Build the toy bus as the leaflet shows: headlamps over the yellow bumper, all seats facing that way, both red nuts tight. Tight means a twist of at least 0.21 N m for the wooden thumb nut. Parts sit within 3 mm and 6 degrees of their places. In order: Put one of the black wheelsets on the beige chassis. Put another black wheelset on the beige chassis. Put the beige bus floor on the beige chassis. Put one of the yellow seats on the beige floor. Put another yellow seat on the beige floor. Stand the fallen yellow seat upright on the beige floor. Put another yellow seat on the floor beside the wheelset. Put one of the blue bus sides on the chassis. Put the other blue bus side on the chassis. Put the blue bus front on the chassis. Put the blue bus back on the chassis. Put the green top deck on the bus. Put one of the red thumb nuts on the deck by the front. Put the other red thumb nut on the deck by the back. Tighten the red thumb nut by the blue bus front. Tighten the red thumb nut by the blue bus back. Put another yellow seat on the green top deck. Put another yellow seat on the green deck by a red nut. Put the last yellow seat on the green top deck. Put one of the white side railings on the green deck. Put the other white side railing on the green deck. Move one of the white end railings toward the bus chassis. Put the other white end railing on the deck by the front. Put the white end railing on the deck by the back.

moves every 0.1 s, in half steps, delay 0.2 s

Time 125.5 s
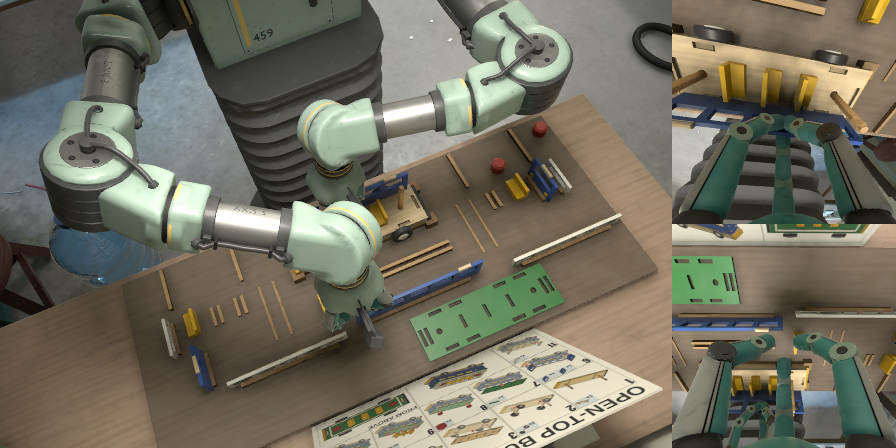C563 R488690310500600500401500513026t500479646i518511646m482511647e421611325 L481701361495600507453503412001t500507646i507497646m490493647e551636375

Lt499493496
Lt499492496i488506493m514510491
Lt499491495i486506491m516510490
Lt499489494i485507490m517511489
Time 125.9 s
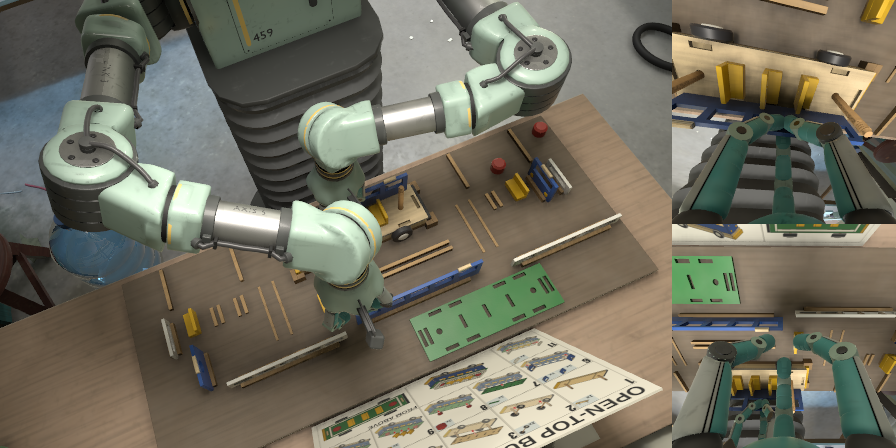C563 R488690310500600500401500513026t500479646i518511646m482511647e421611325 L481702361495600507453503412001t500507646i507498646m490493647e551637375

Lt499489494i484508489m518511488
Lt500492496i488506493m514509492
Lt500497499i496502498m505503498
Lt500501500i501500500m499500500
Lt500502500i502499500m498499500
L499502502t500503500i503498500m497499500
L499500502t500504500i503498500m497498500
Lt500514500i510493500m490495499
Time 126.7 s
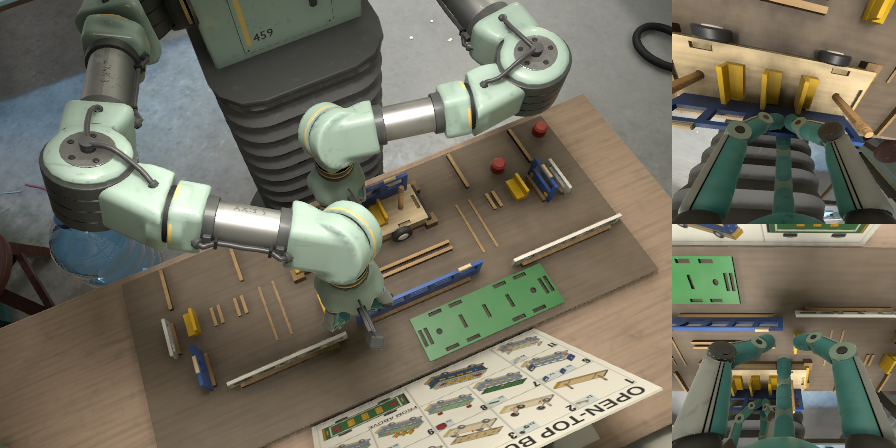C563 R488690310500600500401500513026t500479646i518511646m482511647e421611325 L481702361495600507453504412006t500509647i509497646m488492647e551637375

Lt500521500i517489500m484491499
Lt500525500i522486501m479488500
Lt500526500i525485501m477487500
Lt500526500i525485500m476487500
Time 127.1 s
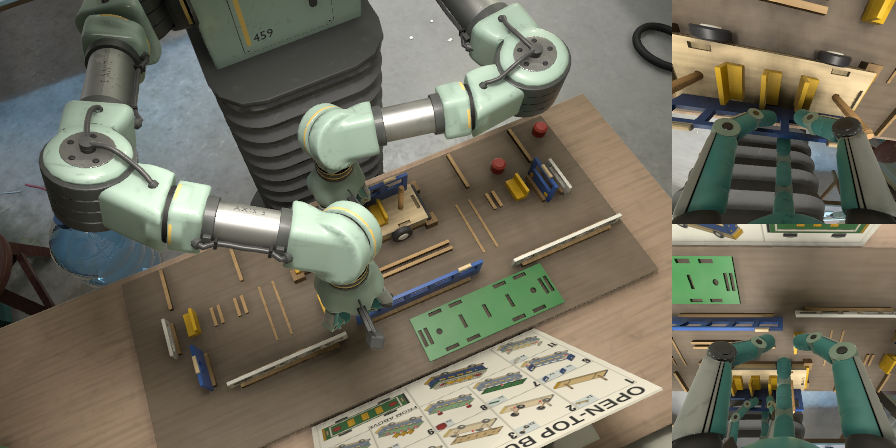C563 R488690310500600500401500513026t500479646i518511646m482511647e421611325 L481703361495600507453504412035t500526647i520489646m476486646e551637375

Lm485492500
hold
hold
hold
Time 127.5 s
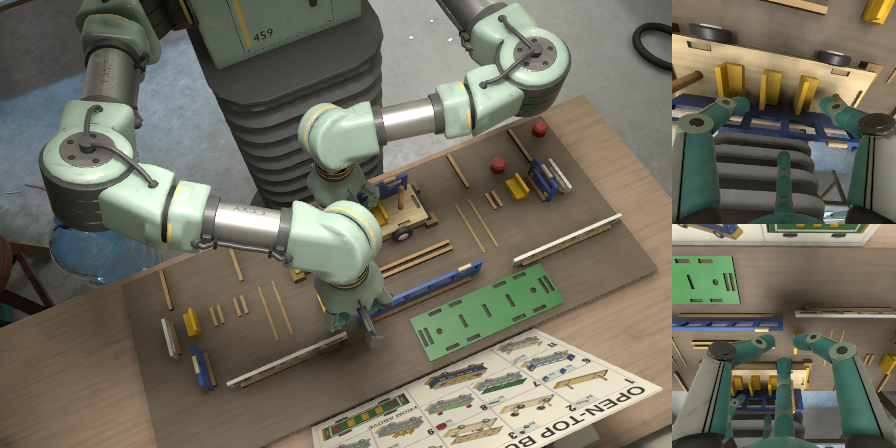C563 R488690310500600500401500513026t500479646i518511646m482511647e421611325 L481703361495600507453503412094t500555647i547473647m452472647e551637375

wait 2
L500498503
L500496503
L500482503
L502462504
L514430505500494500500
R502498504 L532408507498486499500
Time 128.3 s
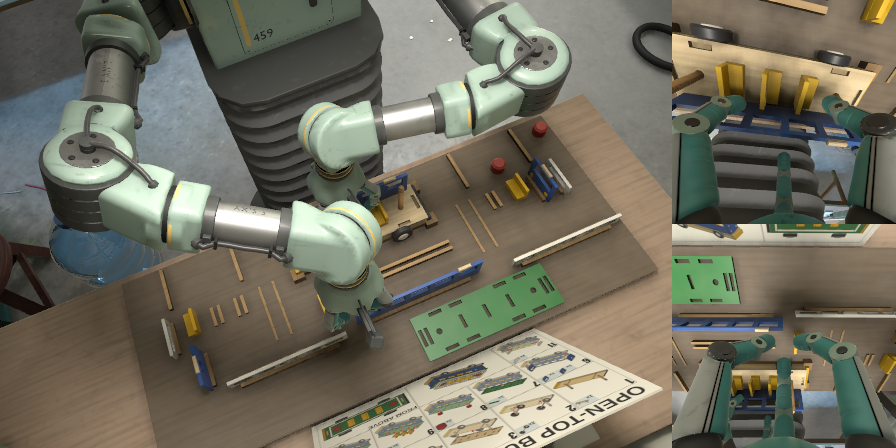C563 R488690310500600500401500513026t500479646i518511646m482511647e421611325 L481702361495600507453503412096t500556647i548472646m452472647e551637375

R514502508 L560414513498474499500
R532508517 L585436517498462499500
R563518530 L603466520498456499500
R590528540 L610488520500452497500
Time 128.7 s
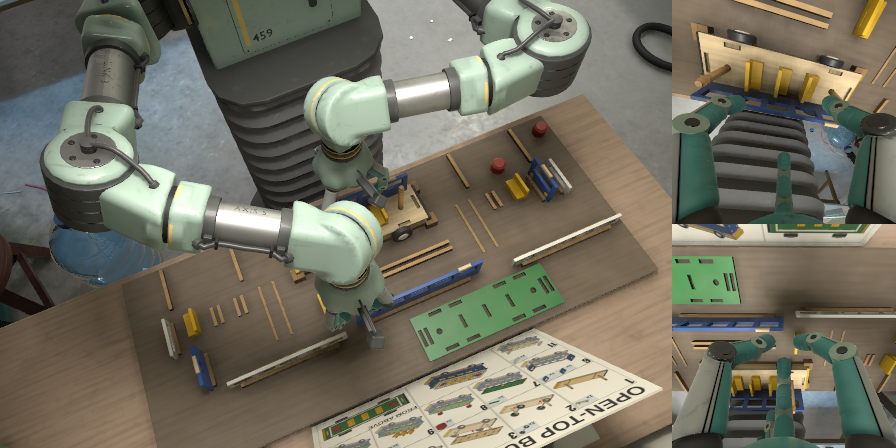C563 R489690310500600500401500513026t500479646i518511646m482511647e423612325 L488688362494600505463503407096t500556647i548472646m452472647e558628379

R602532544 L612502522500452497500
R599532545 L610510520500450497500
R576524535 L610514520498450496500
R552516527 L608514519498450496500
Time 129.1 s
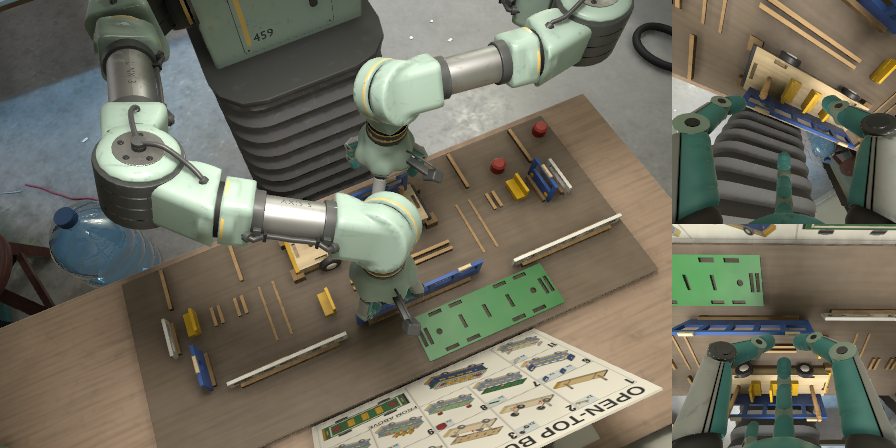C563 R502694315499600500401500513026t500479646i518511646m482511647e433615327 L503687364494600504485503401096t500556647i548472646m452472647e569627387

R528508516 L607514521498450496500
R511502508 L607514518500452497500
L608516519501452496500
L608516519501452496500
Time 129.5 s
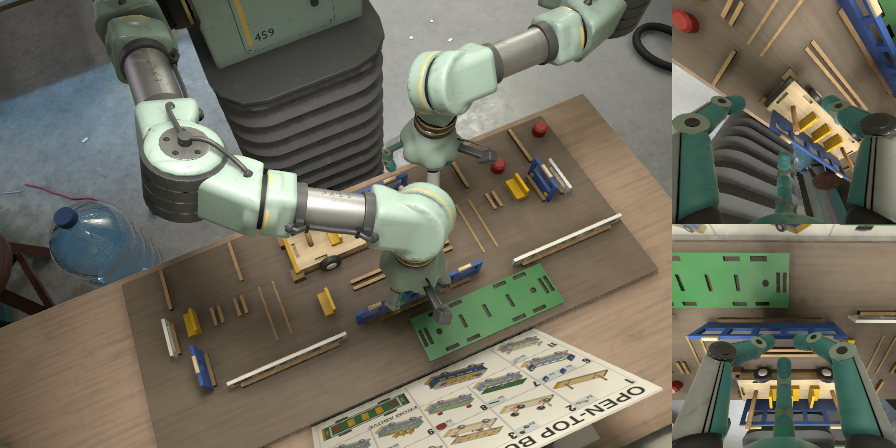C563 R511697319499600500401499513026t500479646i518511646m482511647e443618330 L520690367495600501513502401096t500556647i548472646m452472647e581629401

L608516519501450496500
L608514519501450496500
L607514518501450496500
L607514518499450494500
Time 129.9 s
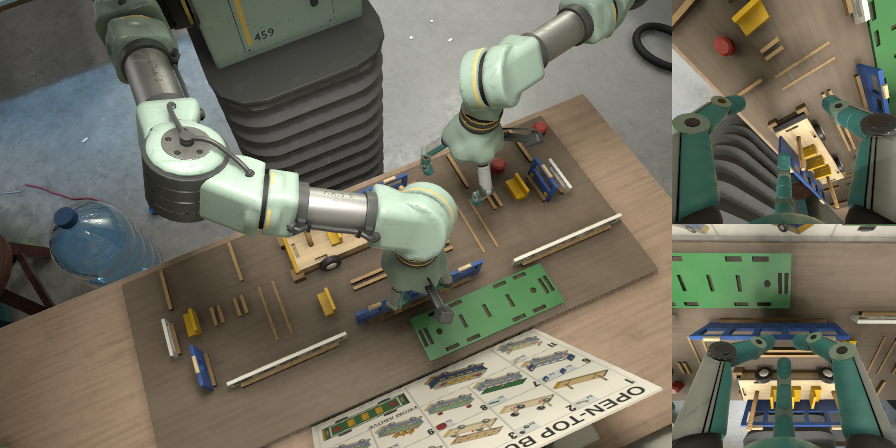C563 R511697319500600500401500513026t500479646i518511646m482511647e444618330 L538693369496600500538502408096t500556647i548472646m452472647e590631416

L607514518499452494500
L607514518500452497500
L600512518500454497500
L588510516500458497500
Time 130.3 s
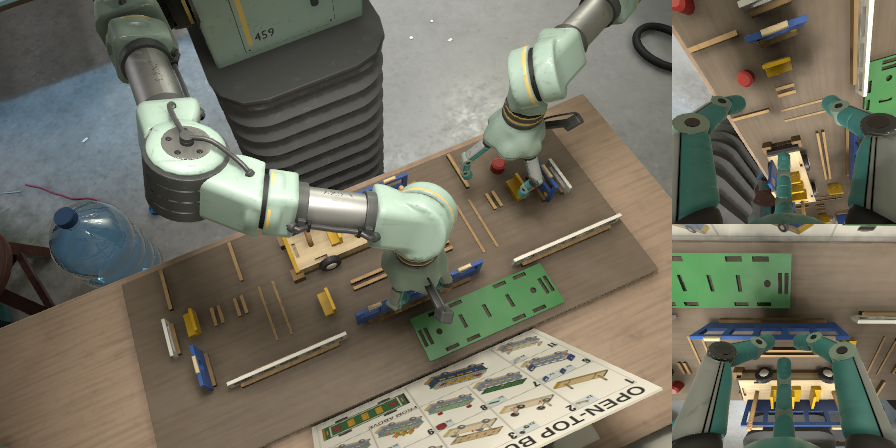C563 R511697319500600500401500513026t500479646i518511646m482511647e444618330 L555695372498600500561501421096t500556647i548472646m452472647e595632429

L568508513501468496500
L546504509501478498500
L525502507501488498500
L510498503
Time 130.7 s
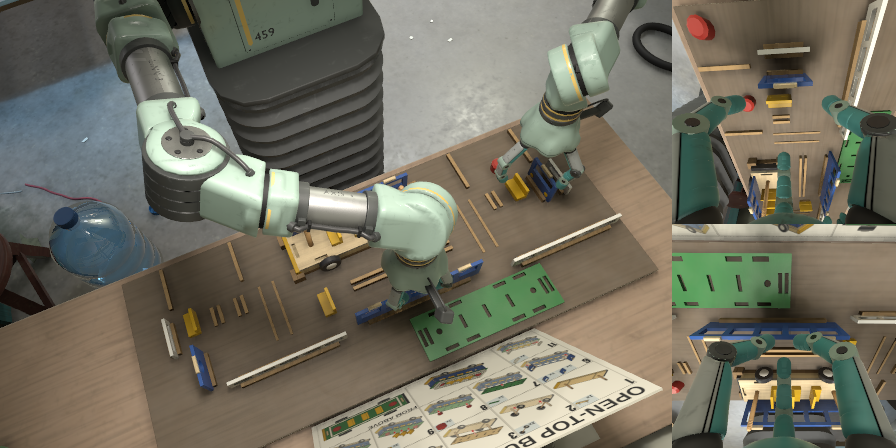C563 R511697320500600500401500513026t500479646i518511646m482511647e443618330 L569698374500600500577500436096t500556647i548472646m452472647e597633438

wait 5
R494498501 L494496501
hold
hold
hold
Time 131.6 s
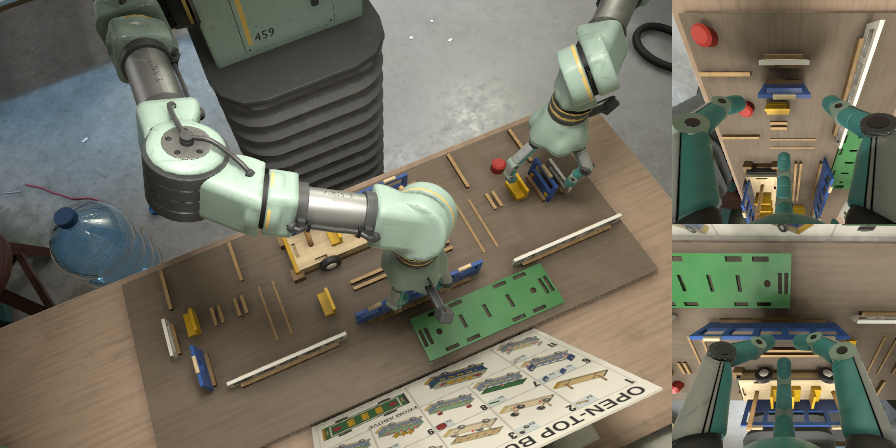C563 R511697319500600500401500513026t500479646i518511646m482511647e443618330 L571698375500600500579500439096t500556647i548472646m452472647e598633440

hold
R496514502 L497498500e497494490
R496530502501500498500
R494548501
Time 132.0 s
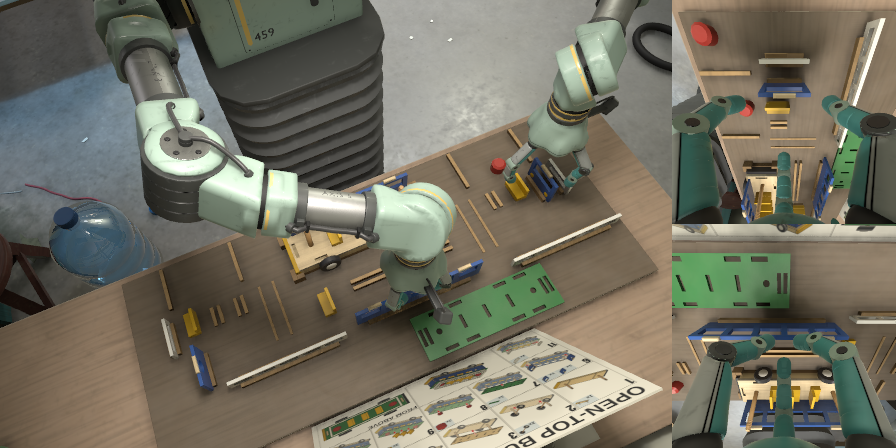C563 R511697319500600500401500513026t500479646i518511646m482511647e443618330 L571698374500600500579500439096t500556647i548472646m452472647e598633440

R496556499
R496550499
R499536502
R498520503
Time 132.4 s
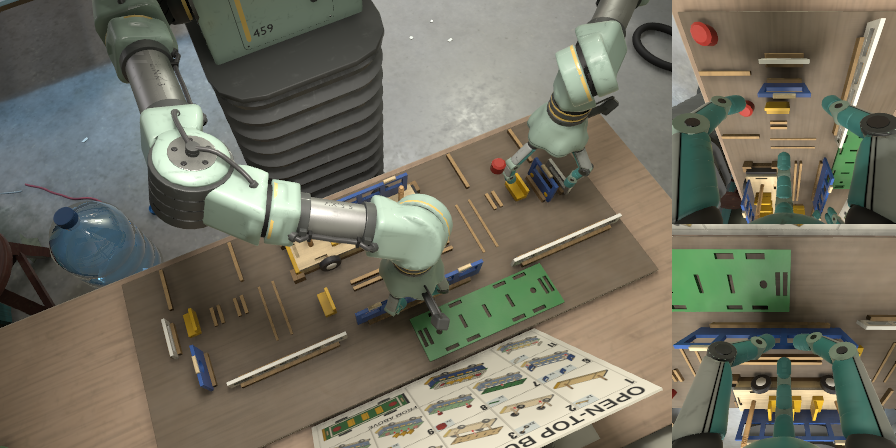C563 R510705319500600500401500513026t500479646i518511646m482511647e444622329 L571698374500600500579500439096t500556647i548472646m452472647e598632439

hold
hold
hold
hold
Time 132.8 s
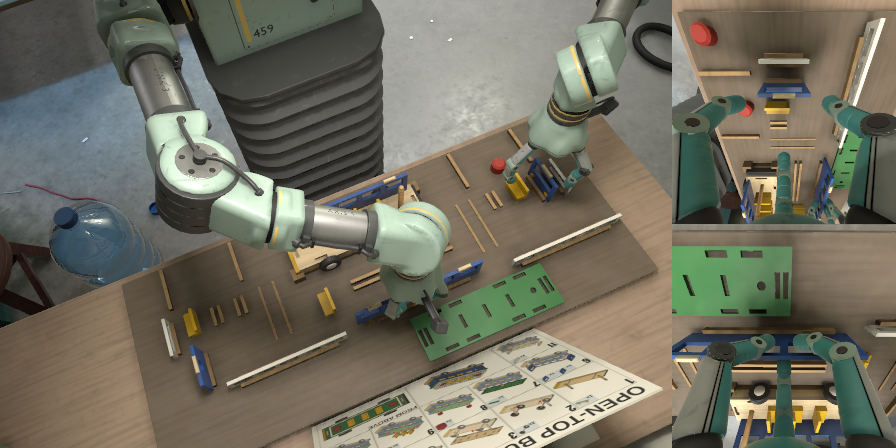C563 R510709319500600500401500513026t500479646i518511646m482511647e444625329 L571698374500600500579500439096t500556647i548472646m452472647e598632439

Rt500504500i497498500m504498500
hold
Rt500504500i496498500m504497500
Rt500504500i496498500m504497500
Rt500504500i496498500m504497500
Rt500504500i496498500m505498500
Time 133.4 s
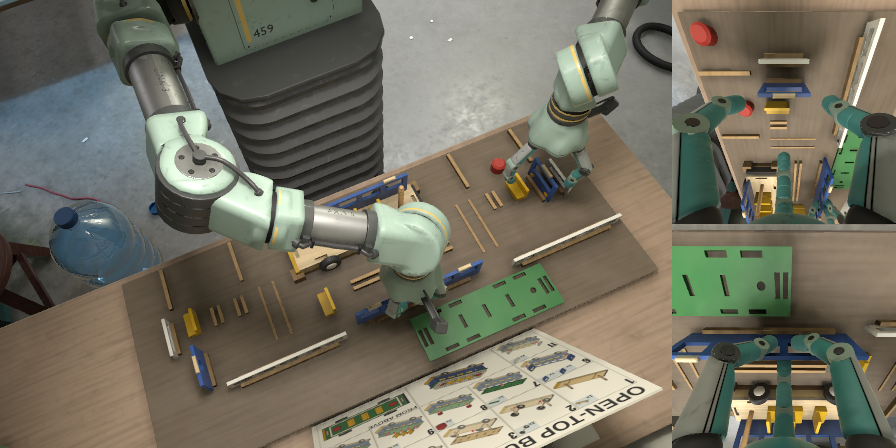C563 R510709319500600500401500513019t500483646i515509646m485509647e444626329 L571698374500600500579500439096t500556647i548472646m452472647e598632439

Rt500504500i496498500m505498500
Rt500505500i496497500m501500500
Rt500505500i496497500
Rt500505500i495497500
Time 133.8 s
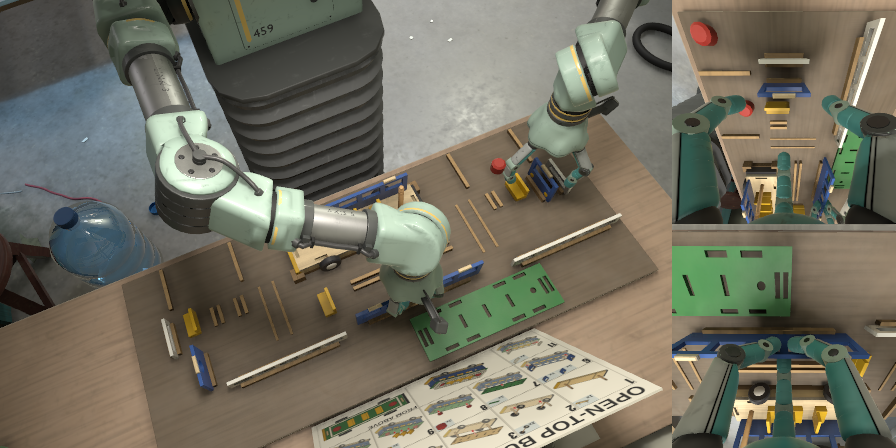C563 R510709319500600500401500513010t500487647i511507647m489507647e444626329 L571698374500600500579500439096t500556647i548472646m452472647e598632439

Rt500506500i495497500
Rt500502499i498499499m503498498
Rt500506496i493496495m510494495
Rt500510493i487493490m516490490
